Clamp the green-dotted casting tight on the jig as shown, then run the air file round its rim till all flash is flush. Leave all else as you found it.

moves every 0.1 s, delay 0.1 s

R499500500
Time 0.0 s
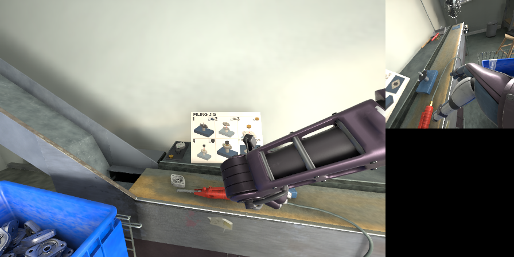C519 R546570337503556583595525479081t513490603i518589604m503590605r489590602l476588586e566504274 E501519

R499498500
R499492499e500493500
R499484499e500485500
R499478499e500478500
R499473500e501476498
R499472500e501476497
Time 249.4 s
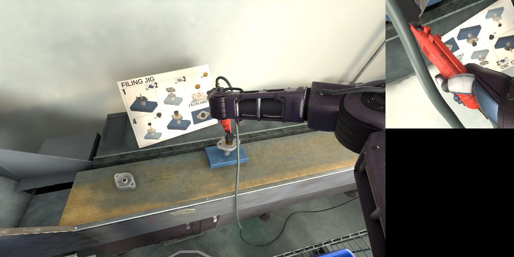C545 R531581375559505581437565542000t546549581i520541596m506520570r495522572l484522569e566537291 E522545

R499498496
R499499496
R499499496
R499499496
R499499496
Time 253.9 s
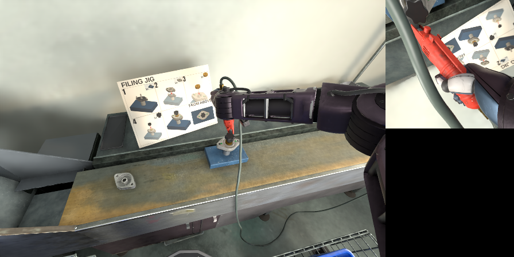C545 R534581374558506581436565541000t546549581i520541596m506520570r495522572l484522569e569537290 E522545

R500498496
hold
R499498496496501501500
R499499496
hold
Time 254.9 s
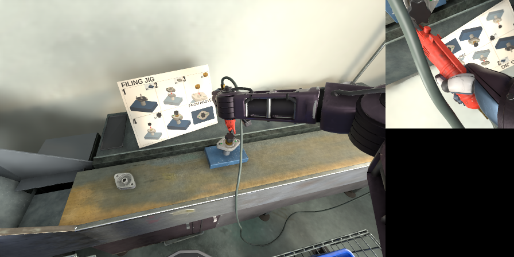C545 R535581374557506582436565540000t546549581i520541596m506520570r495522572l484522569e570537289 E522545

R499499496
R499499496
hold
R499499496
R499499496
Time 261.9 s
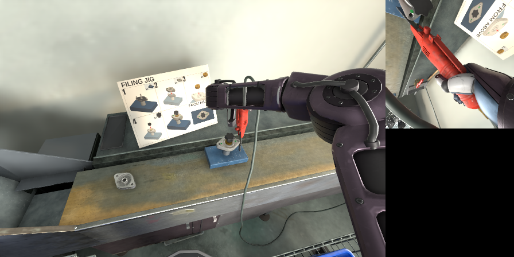C545 R556580366599507514484555582000t546549582i520541596m506520570r495522572l484522569e553534293 E522545

R500498494499511505500e485495501
R499498494499510505500e487495500
Re492497500
hold
hold
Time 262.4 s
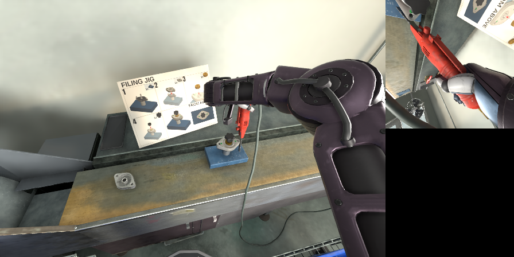C545 R558580364600508503493554584000t546549582i520541596m506520570r495522572l484522569e547532294 E522545

hold
hold
hold
hold
R501497501500499501500
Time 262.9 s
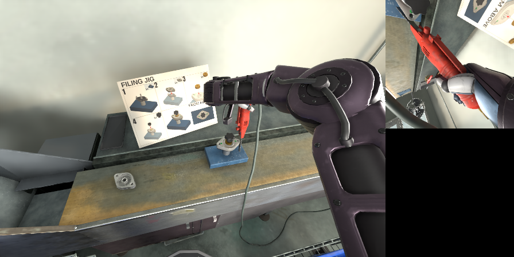C545 R558580364600508503493554584000t546549582i520541596m506520570r495522572l484522569e547532294 E522545

R505496501501497498500
R506496495
R505497486500498500500
R502497479499497503500
R499497474500495503500e514477489
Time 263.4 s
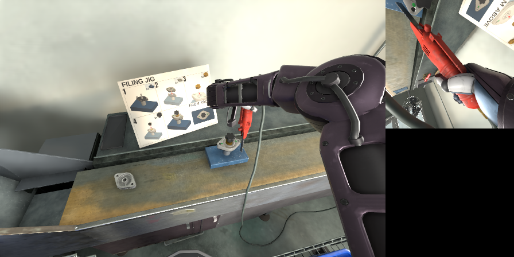C545 R560579360600505508491554584000t547550581i521541596m506521571r495522573l484523570e552528292 E522545

R494496471501490504500e518475486
R490496471502486504500
R486496475503482505500
R484496481503481504500
R481496486503481504500
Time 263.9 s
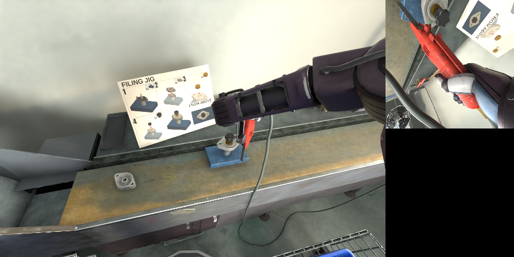C545 R556578350595509529470550581000t547550581i521541596m506521571r495522573l484523570e561518285 E522545

R480496490503481504500
R478496492503481505500e518497491
R476496493503480505500
R473497494503480505500
R470497496503481504500
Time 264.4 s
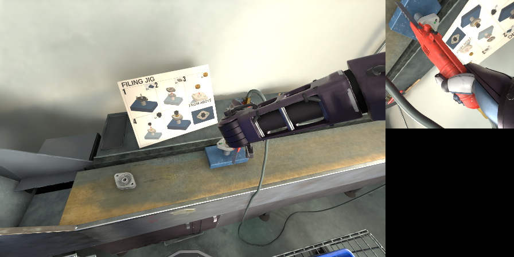C545 R546577347580512559442542569000t547550581i521541596m506521571r495522573l484523570e568516281 E522545

R470498498502484503500
R473498500502487503500e504506502
R477499500501490502500e507510503
R482498500501493502500e506510503
R489498500500496501500
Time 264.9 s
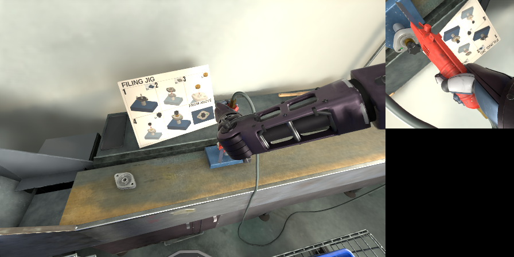C545 R532577347563513576425537556000t547550581i521541596m506521571r495522573l484523570e570520282 E522545

hold
hold
hold
hold
hold
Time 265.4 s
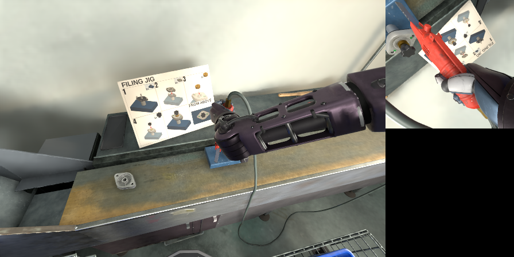C545 R531577347561512578424536554000t547550581i521541596m506521571r495522573l484523570e570520283 E522545

hold
hold
hold
hold
hold
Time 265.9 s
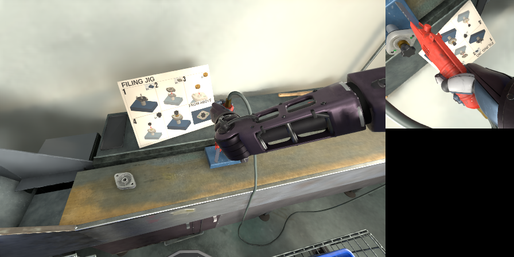C545 R531577347561512578424536554000t547550581i521541596m506521571r495522573l484523570e570520283 E522545

hold
hold
hold
hold
hold
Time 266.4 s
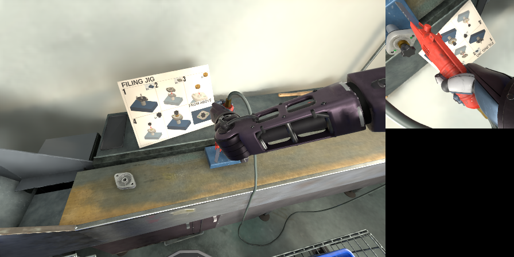C545 R531577347561512578424536554000t547550581i521541596m506521571r495522573l484523570e570520283 E522545

hold
hold
hold
hold
hold
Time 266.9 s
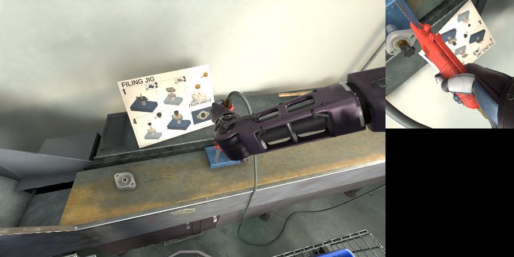C545 R531577347561512578424536554000t547550581i521541596m506521571r495522573l484523570e570520283 E522545

hold
hold
hold
hold
hold
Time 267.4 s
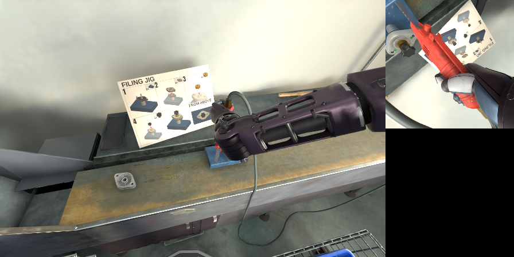C545 R531577347561512578424536554000t547550581i521541596m506521571r495522573l484523570e570520283 E522545

hold
hold
hold
hold
hold
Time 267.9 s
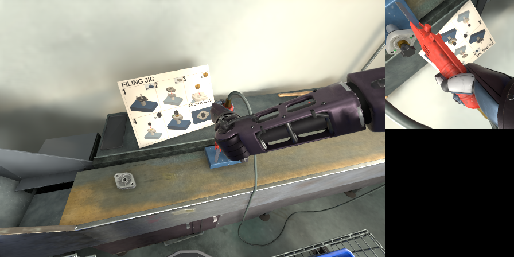C545 R531577347561512578424536554000t547550581i521541596m506521571r495522573l484523570e570520283 E522545

hold
hold
hold
hold
hold
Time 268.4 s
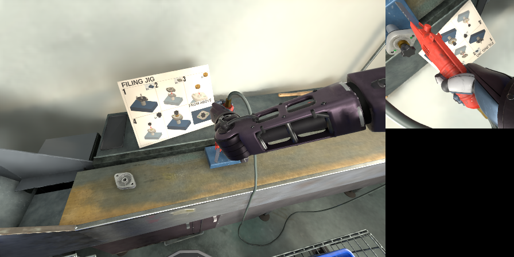C545 R531577347561512578424536554000t547550581i521541596m506521571r495522573l484523570e570520283 E522545

hold
R489497499500500500500
R480496500501500500500
R473496500501500500500
R472496500501501500500
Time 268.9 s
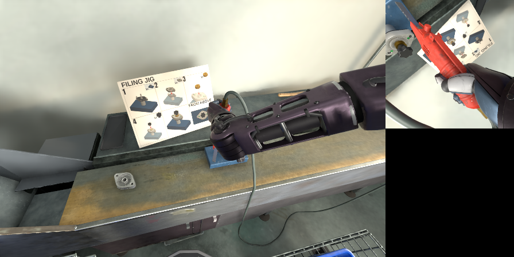C545 R526576347561511578424536554000t547550581i521541596m506521571r495522573l484523570e566521285 E522545

R473496500501501499500
R475496500501500499500
R478496500501500500500
R481496499501500500500e491509507
R487497499501500500500e498512506
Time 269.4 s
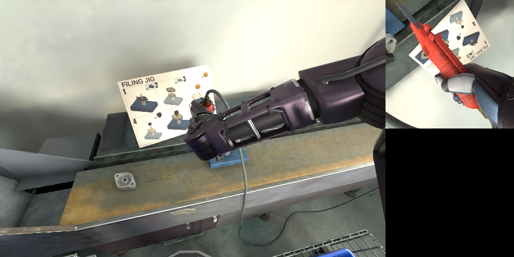C545 R514575348562508578425535556000t547550581i521541596m506521571r495522573l484523570e556523289 E522545

R495498499500500500500e504511504
Re505505501
hold
hold
hold
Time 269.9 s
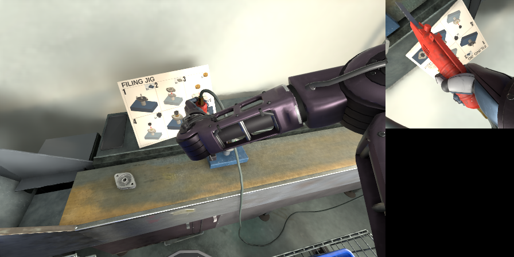C545 R512575348562507578425535557000t547550581i521541596m506521571r495522573l484523570e557526290 E522545

hold
hold
R497501494495503506500
R495505489490506512500e500500500
R494507486488508515500e500500500
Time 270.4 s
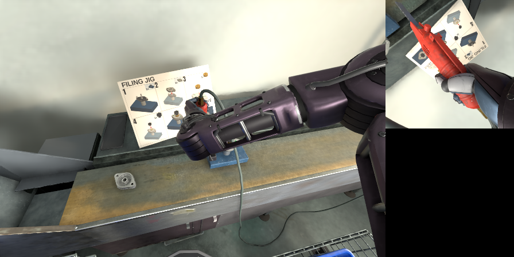C545 R512576347564513576425533557000t547550581i521541596m506521571r495522573l484523570e557526290 E522545

R494508486488509515500e501500500
R494508487488509515500e502502500
R495509487488508516500e502500499
R495510487488508516500e501497498
R495511487489508516500e502499499
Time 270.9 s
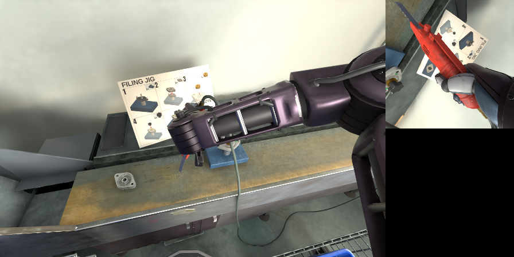C545 R510582340566543561426526562000t547550581i521541596m506521571r495522573l484523570e558526290 E522545

R494512487488509516500e503501500
R495513487488509516500e505505501
R495514487488508515500
R495516487488508515500
R495518488488508516500
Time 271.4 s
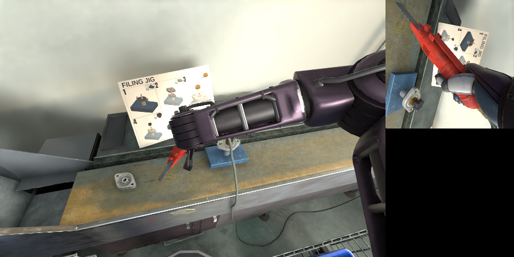C545 R507591333559571539430520569000t547549581i521541596m506521571r495522573l484523570e560530291 E522545

R494520488489509516500
R494523488489509516500
R494527488488508516500
R493532488488508516500
R492537488489508516500
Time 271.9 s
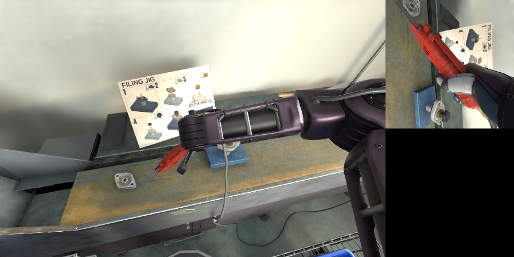C545 R505603327544588518435517574000t547549581i521541596m506521571r495522573l484523570e565542293 E522545

R491544488489508516500e509539501
R492548489489508515500e507539500
R493548490490507514500
R494545492492506512500
R495540493494504510500
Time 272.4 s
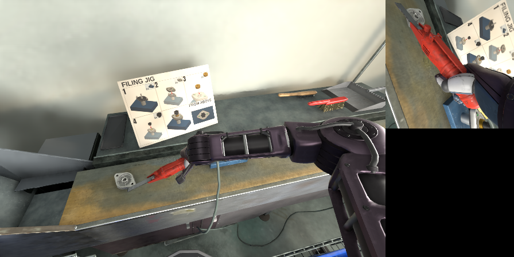C545 R500628321522598495443517580000t547549581i521541596m506521571r495522573l484523570e568561292 E522545

R496533495496503507500
R497525496497502505500
R498517497
R498511498
R498508499
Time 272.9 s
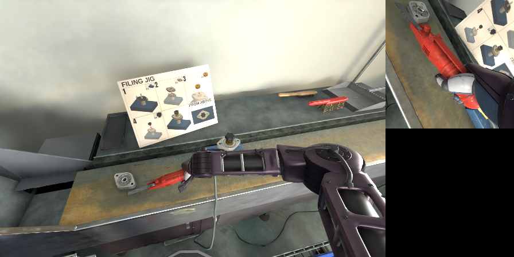C545 R499640320516598490444517581000t547549581i521541596m506521571r495522573l484523570e568572291 E522545

R499504499
hold
hold
R499497499500500502500
hold
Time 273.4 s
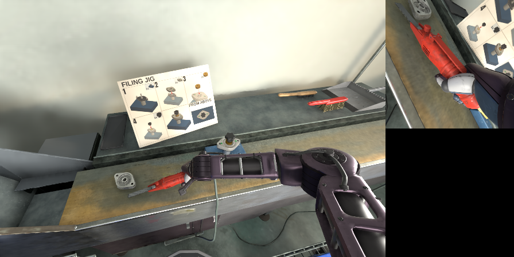C545 R499643320515598491444516581000t547549581i521541596m506521571r495522573l484523570e568573290 E522545

hold
R499498500t498482514i497494500m500504510r498506510l499507508
Rt500472515m500505511
Rt500473512m500506511r498507510l498507508
Rt500471505i498494499m499508510r498508509l498508507
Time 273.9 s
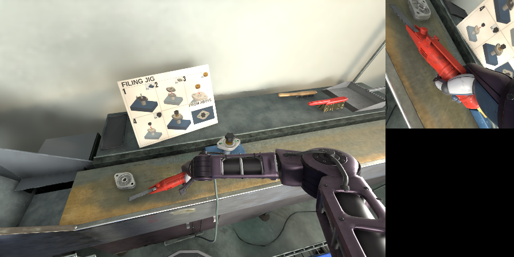C545 R499642320514599491444516581000t547531593i519539598m506524582r493527582l482529578e569573290 E522545

Rt499470504i498494499m499509510r498505507l498509506
Rt496475504i498494499m499509509l497509506
Rt489480504i498494499m499506507r499501503l497505504
Rt483487503m500501504r500501503l500499501
Rt483497503i499493498r500501503l501497500
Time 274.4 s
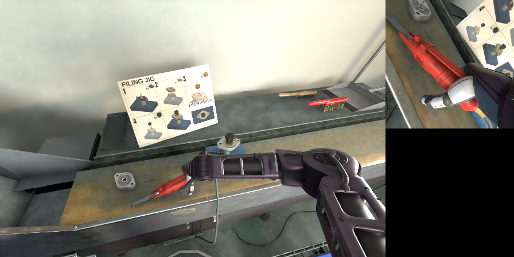C545 R499642320514599490444516581033t538492601i517538601m504536596r491533591l478539586e569574290 E522545

Rt486510502i500491496m500498502r500502503l501497500
Rt477517501i501500498m500499502r499502503l502499501
Rt482517500i501504500m500500502
Rt489515499i502506501
Rt508488500i500512504m499510505r499512507l496510504
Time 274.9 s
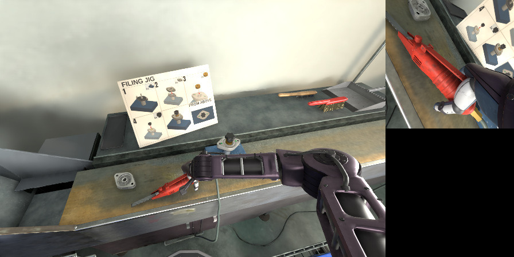C545 R499642320514599491444516581017t511509603i518541601m504535599r490535595l480538587e569574290 E522545

Rt508484501i498511504m500508503r499511505l497511504
R499498499500500499500t504484501i498513504m500508502r499511504l497511504
Rt506489499i496512502m502507500r502509502l498512502
Rt512493497i496510500m502507499r502509501l499512501
Rt516494495i499508499m503507499r503509500l500511500
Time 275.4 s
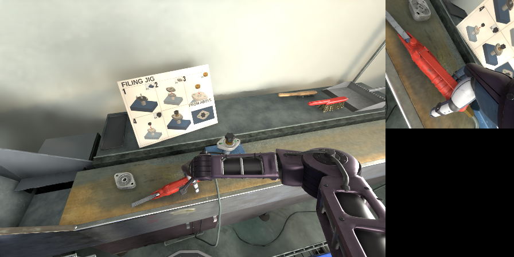C545 R499642320514598490444516581052t521490603i515559606m504550604r490551601l476553592e569573290 E522545

Ri501505499m501507498r503508499l501511499
Rt511502497m500508499r500510500l501509499
R500502499t501505501i501501500m498511501r498510501
Rt498505503m495513503r497506501l500502500
Rt494503503m497509502
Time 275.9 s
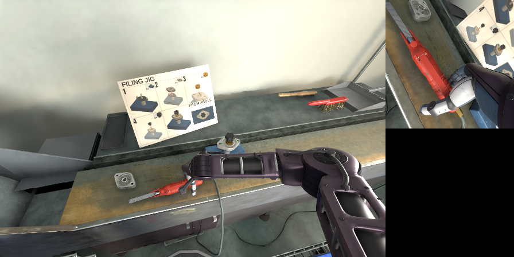C545 R499642320514598491444516581063t537489600i516566605m504563603r491565602l477568592e569574290 E522545

Ri500498500m499502501
Rt497501501m501497500
Ri500497501
Ri500496501
Rm501499500
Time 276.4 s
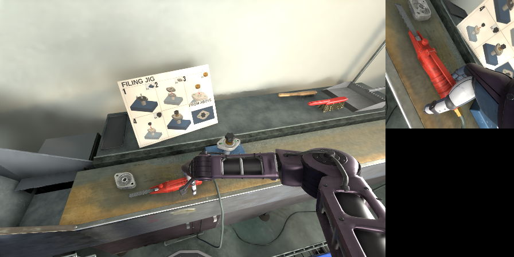C545 R499642320514598491444516581062t531491602i516565606m503566605r490566602l477567592e569574290 E522545

Ri501496499
Ri501498499
Ri501502499
Ri500504498
Ri500505499
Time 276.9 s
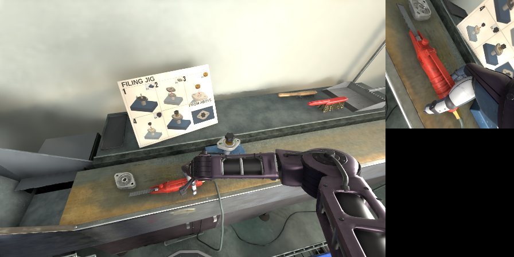C545 R499643320515598490444516581061t531492602i517564605m504566605r490566602l477567592e569574290 E522545

Rt497501501i500502500
R500496499t495502501i500500501
R500489499t494502501e500490502
R499482500t496502501
R499478500t497501501i501499501
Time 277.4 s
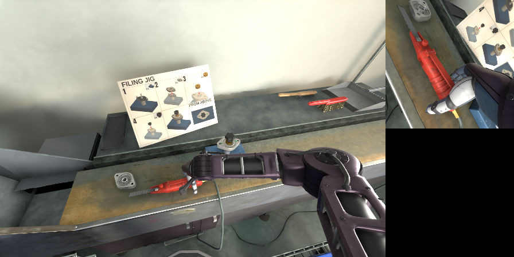C545 R499640320514598491444516581060t526493604i517566605m504566605r490566602l477567592e569571291 E522545

R499473499i501499500
R500465499
R499457499
R499451500e502464502
R500450504499502501500
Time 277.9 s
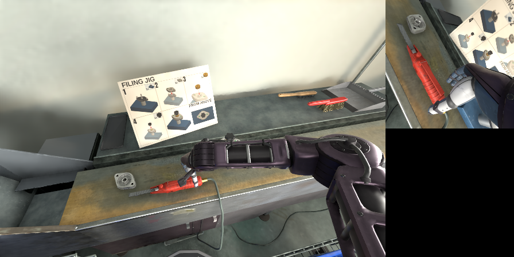C545 R499624320514599491444516581059t524494604i518565605m504566605r490566602l477567592e571559292 E522545

R502454511499507502500
R505464519499512503500
R507478525499516504500
R508489529499518505500
R509494530500519505500
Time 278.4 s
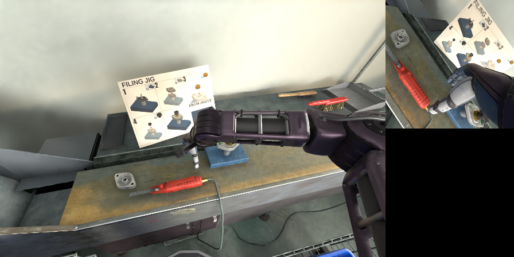C545 R502606329506599487461515591059t524494604i518565605m504566605r490566602l477567592e572551291 E522545

R508497530500519505500
R508498529500519505500
R508499529500519506500e494503503
R508500529500519506500e493501503
R508501529500519505500e492503503
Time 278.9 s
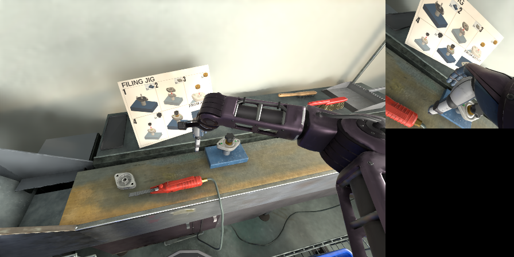C545 R505605343493599486488513598059t524494604i518565605m504566605r490566602l477567592e570553292 E522545

R508502529499519505500
R508501530499519505500
R508502529500519505500
R508502529500519505500
R508502528500519505500
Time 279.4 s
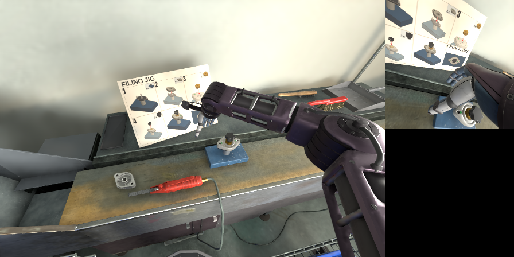C545 R509605358480597488519516597059t524494604i518565605m504566605r490566602l477567592e563555294 E522545

R507503527500518505500
R506503524500517505500
R505502521500514504500
R505502518500512503500
R503502513500509502500
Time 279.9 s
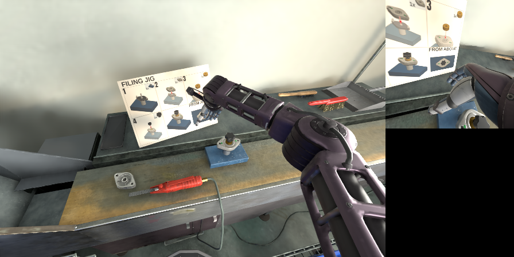C545 R512607370470595494543520588059t524494604i518565605m504566605r490566602l477567592e554558297 E522545

R501501506501505501500
hold
hold
hold
hold
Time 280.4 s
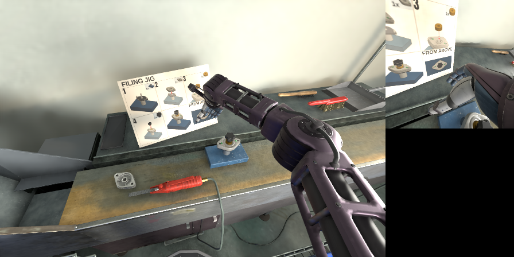C545 R513607373468595496549520585059t524494604i518565605m504566605r490566602l477567592e552559297 E522545

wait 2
R506497499t489498499i500521500m500521500r500520501l500515497
R513495499500501499500t489495499i500522500m500522501r500523501l500518495
R519494499499502499500m500520500r500520499e512492497
R523494499499502499500i500508498l500508496
R528494498499502499500r500503499
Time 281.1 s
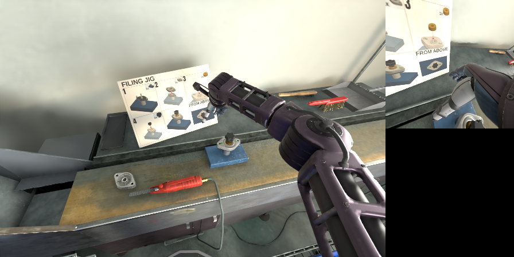C545 R519606373469595496550520584081t513489603i518587605m503589606r490589602l477584588e557557296 E522545

R535493498499503499500
R543492498499504498500
R549493498499504498500
R552496498499504498500
R555498498499505498500
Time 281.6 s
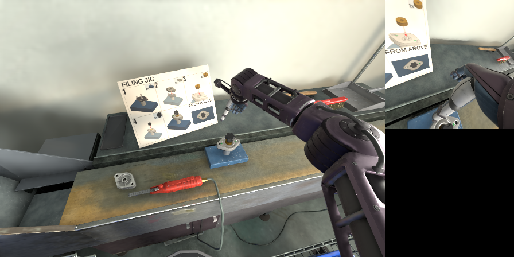C545 R544603373471596496557520580081t513489603i518588605m503589606r490590602l477588586e569555293 E522545

R554500498499505497500
R551502498499504497500e518498491
R545504498499503498500
R539504499499503498500
R532505499499503498500
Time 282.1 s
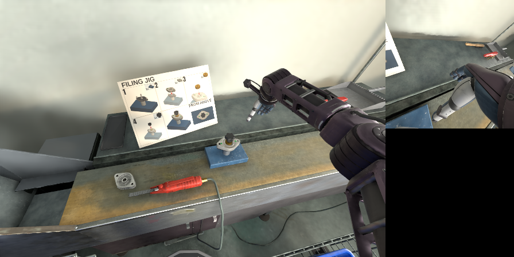C545 R565604372474597496562519576081t513489603i518588605m503589606r490590602l477588586e577556289 E522545

R525504499
R520503499500502499500
R516503499
R509502499500501499500
hold
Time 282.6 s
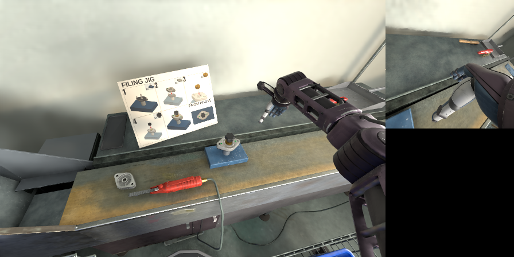C545 R575606372476597497564519574081t513489603i518588605m503589606r490590602l477588586e578557288 E522545

hold
hold
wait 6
R498499499
hold
hold
